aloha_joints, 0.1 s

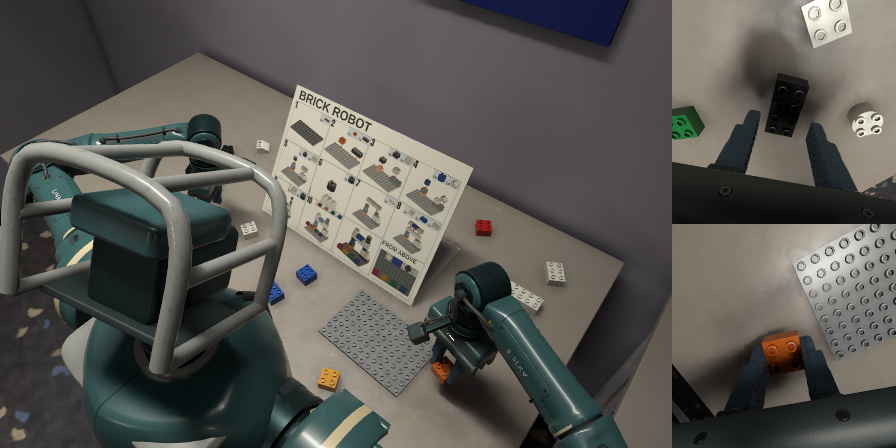R joints 92 61 -83 126 -76 98 -97, 331 -224 69, -14 3 -99, 29 96 -1, 31. L joints 105 83 -100 123 91 -101 -24, 336 381 53, -6 13 -99, -90 -44 0, 45. Torso joints 255. Base. Camera -72 -341 856, 50 44 -74, 64 -76 -2
[1.825, 1.442, -1.740, 2.147, 1.589, -1.754, -0.418, 0.41, 1.599, 1.070, -1.441, 2.196, -1.326, 1.717, -1.698, 0.28, 0.255, 0.000, 0.000, 0.000]

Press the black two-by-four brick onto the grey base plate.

[1.894, 1.440, -1.819, 2.145, 1.595, -1.740, -0.420, 0.41, 1.613, 0.945, -1.450, 2.263, -1.300, 1.688, -1.621, 0.19, 0.257, 0.000, 0.000, 0.000]
